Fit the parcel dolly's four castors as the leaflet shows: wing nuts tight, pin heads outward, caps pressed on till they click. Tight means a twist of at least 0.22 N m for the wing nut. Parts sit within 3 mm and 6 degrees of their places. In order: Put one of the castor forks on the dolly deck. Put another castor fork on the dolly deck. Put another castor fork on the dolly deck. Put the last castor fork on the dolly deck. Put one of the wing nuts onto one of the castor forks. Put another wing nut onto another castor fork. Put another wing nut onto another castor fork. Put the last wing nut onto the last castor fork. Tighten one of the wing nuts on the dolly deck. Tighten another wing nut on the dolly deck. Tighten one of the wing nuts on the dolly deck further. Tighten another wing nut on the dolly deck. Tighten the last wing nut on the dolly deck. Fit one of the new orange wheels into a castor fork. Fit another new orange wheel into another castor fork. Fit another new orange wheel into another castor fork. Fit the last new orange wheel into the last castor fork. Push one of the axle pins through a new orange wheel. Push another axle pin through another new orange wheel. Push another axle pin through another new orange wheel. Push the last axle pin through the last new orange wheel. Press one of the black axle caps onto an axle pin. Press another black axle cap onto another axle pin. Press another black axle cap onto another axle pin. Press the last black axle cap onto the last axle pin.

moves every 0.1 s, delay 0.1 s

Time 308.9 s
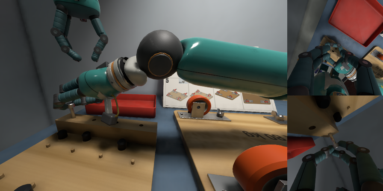C515 R454516307413542527457463418000t500490644i512516646m488497642e579501286 L460488316500600500593500536024t500521646i512480646m488480646e393449293

R521479510487502497500
R537487518478503496500
R547492523474505495500
R549496524472506493500e528474494
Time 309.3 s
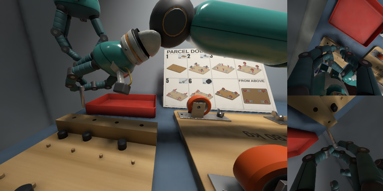C515 R463507311416550521453450427000t500490644i512516646m488497642e586487288 L460488316500600500593500536024t500521646i512480646m488480646e393449293

R550498524471507492500i500480492
R550500523472508491500
R549501522473509490500
R550503522473510489500
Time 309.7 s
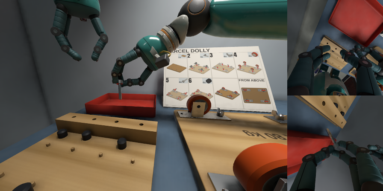C515 R485506321424565505439432458000t500490644i512516647m488497642e596478285 L460488316500600500593500536024t500521646i512480647m488480646e393449293

R550504522474510487500
R549506522476511486500e497483503
R549508522477512485500e493483505
R550509522478513484500e489486507
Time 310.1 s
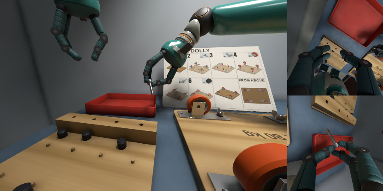C515 R508508330437577488423436495000t500490644i512516647m488497642e597472285 L460488316500600500593500536024t500521646i512480646m488480646e393449293

R549512520479513483500t500514494i500479491e484489509
R548515519480513482500e479492510
R546519516481514481500e476496511
R541524512483513481500e473501510
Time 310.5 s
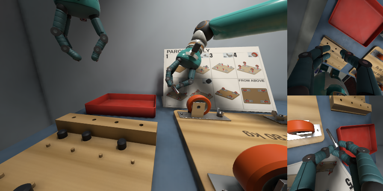C515 R530513339453584473413461529000t500490644i512516647m488497642e591467289 L460488316500600500593500536024t500521646i512480646m488480646e393449293

R528524503488510485500e482504507
R513520496493506489500
R504513496497503494500
R501505499
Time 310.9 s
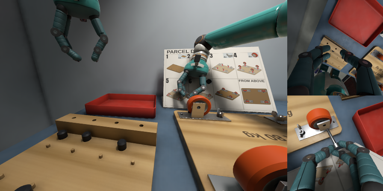C515 R543523341467586462413487548000t500490644i512516647m488497642e583469291 L460488316500600500593500536024t500521646i512480646m488480646e393449292

hold
hold
hold
R509486499503500497500 L518505501500493500500t500505499i500495500m500495500
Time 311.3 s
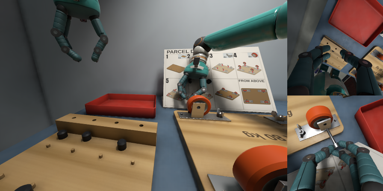C515 R543524341468587462413489549000t500490644i512516647m488497642e583469291 L460488316500600500593500536024t500521646i512480646m488480646e393450292

R519473498507500493500 L537510502500485500500
R530470490510500491500 L547512502500482500500t500504500
R536475481511500491500i500478490 L548512501500482500500
R539477475511500491500e548475467 L548512501500482500500i500499500
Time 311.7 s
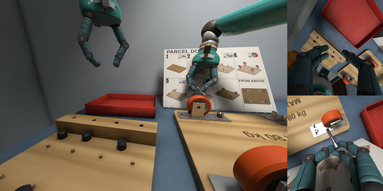C515 R553515338477593472412493548000t500490644i512516647m488497642e593462287 L476493317500600500583501555033t500526645i512475647m488476646e404451299

R538479473511500491500 L548512501501481499500
R538482472511500491500 L548513502501481499500
R538484472511500491500 L548513502500481500500e545501510
R536486474510500491500 L548512502500481500500e545501507
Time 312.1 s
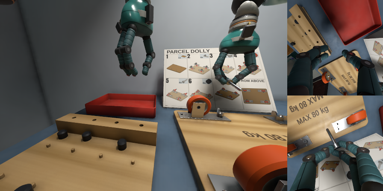C515 R571506327491599490412497547000t500490644i512516647m488497642e613453272 L497498318500600500564501576034t500526646i512475647m488475646e423453307

R531489477508500492500 L547512501501481499500e544501504
R517494486504500495500 L547513501501482499500
R505498495 L547513502500482500500
L547513503500482500500
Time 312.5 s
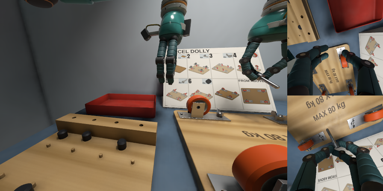C515 R581502319500600500412500547000t500490644i512516647m488497642e623448258 L518503319500600500540501592034t500526646i512475647m488475646e443453309

L545512502501482499500
L538510500501485499500
L528508500501489499500
L514504501501494500500
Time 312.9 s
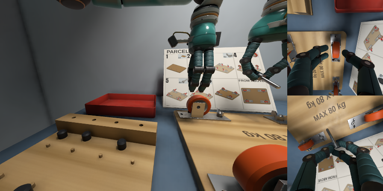C515 R581502319500600500412500547000t500490644i512516647m488497642e623448258 L536508320500600500517500599034t500526646i512475647m488475646e463455306

L504501501500498500500
hold
hold
hold
L502508499
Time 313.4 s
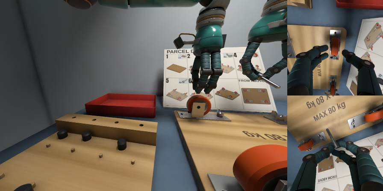C515 R581502319500600500412500547000t500490644i512516647m488497642e623448258 L539509320500600500513500599034t500526646i512475647m488475646e467456305

L504516498501500499500
L504516498
L501512500
L500506500
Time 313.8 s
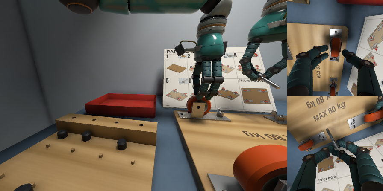C515 R581502319500600500412500547000t500490644i512516647m488497642e623448258 L540514320500600501513499599034t500526646i512475647m488475646e467458305

L500502500
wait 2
Lt500495500i500505500m500504500
Rt500514494i500477489m500495498
Lt500495500i500505500m500504500
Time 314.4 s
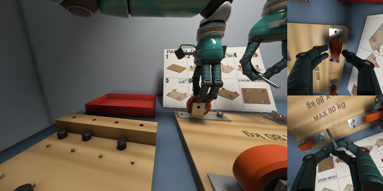C515 R581502319500600500412500547000t500490644i512516647m488497642e623448258 L540515320501600501513499599033t500525646i512476647m488476646e467459305

Lt500495500i500505500m500504500
Lt500495500i500505500m500504500
Lt500495500i500505500m500504500
Lt500498499i500501500m500501500
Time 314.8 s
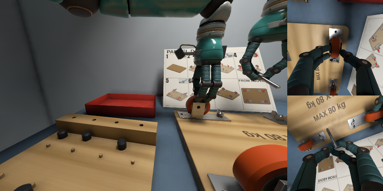C515 R581502319500600500412500547000t500489645i512515646m488496642e623448258 L540515320501600501513499599021t500520646i512482647m488480646e467459305

Lt500494498i500504499m500503499
Lt500490496i500507497m500506498
Lt500488495i500509496m500508497
hold
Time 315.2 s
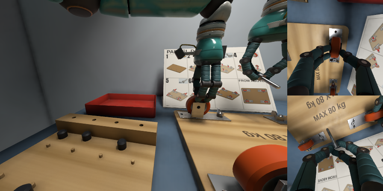C515 R581502319500600500412500547000t500489645i512515646m488496642e623448258 L540515320501600501513499599020t500518646i512482647m488481646e467459305

Li500509497m500508497
Lt500489496
hold
hold
hold
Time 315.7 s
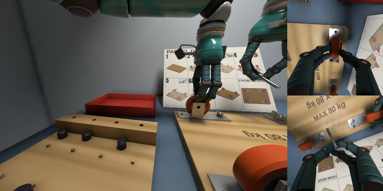C515 R581502319500600500412500547000t500489645i512515646m488496642e623448258 L540516320501600501513499599019t500518645i512482646m488481646e467459305

L499500500
L498500500
L498500500
hold
hold
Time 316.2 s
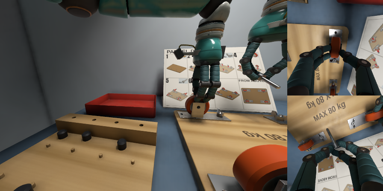C515 R581502319500600500412500547000t500489645i512515646m488496642e623448258 L539516320501600501513499599019t500518645i512482646m488481646e466459306

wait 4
L500499499
hold
hold
hold
Lt500494498i500505499m500504499
Lt500499500i500501500m500501500
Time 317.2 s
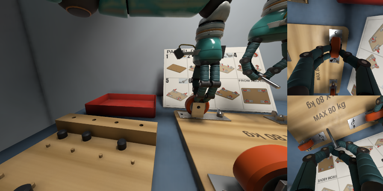C515 R581502319500600500412500547000t500489645i512515646m488496642e623448258 L539515320501600501513499599019t500518645i512482646m488481646e466459306

Lt500502500i500499500m500498500
Lt500503500i500497500m500497500
hold
Lm500499500
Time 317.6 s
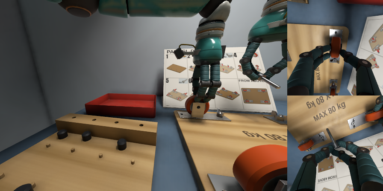C515 R581502319500600500412500547000t500489645i512515646m488496642e623448258 L539515320501600501513499599023t500521646i512481647m488480646e466459306

Lm500501500
Lm500501500
hold
hold
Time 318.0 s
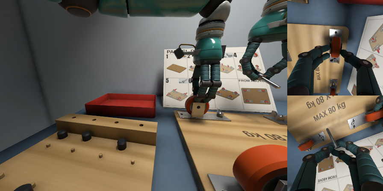C515 R581502319500600500412500547000t500489645i512515646m488496642e623448258 L539515320501600501513499599026t500522646i512479647m488479646e466459306

hold
hold
hold
hold
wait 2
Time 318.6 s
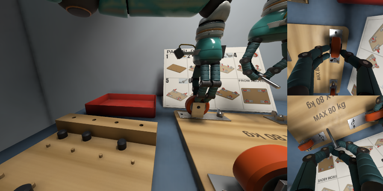C515 R581502319500600500412500547000t500489645i512515646m488496642e623448258 L539515320501600501513499599026t500522646i512479647m488479646e466459306

R486509510496500504500 L496486501t500505500i500495500m500496500
R471518519491501509500 L489474502m500495500
R463523524488502511500 L473475507
R461524526487502511500e467517540 L457484510
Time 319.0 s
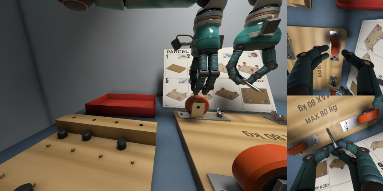C515 R573507324492599491412497548000t500489645i512515646m488496642e619451265 L536508320501600501513499599033t500526646i512475647m488476646e464456306

R459525526486502511500 L449490511
R459524526487502511500 L448493511
R461525525488502511500 L449495511499500501500
R465523523489502510500 L450497511
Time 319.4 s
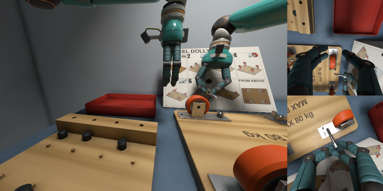C515 R555518335475592471415493552000t500489645i512515646m488496642e603461282 L514504325501600501513499599035t500527646i512474647m488475646e444454309

R473517515491501507500 L450497510
R482511507494501504500 L449498510
R492505503498501502500 L452498510
L457499509
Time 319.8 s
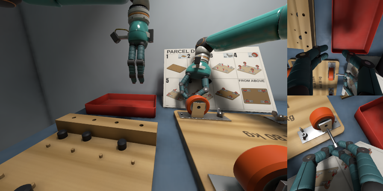C515 R544524340466585460416492554000t500489645i512515646m488496642e585469291 L491503329500600500513500599035t500527646i512474647m488475646e424454307

L474500505
L491501502
hold
hold
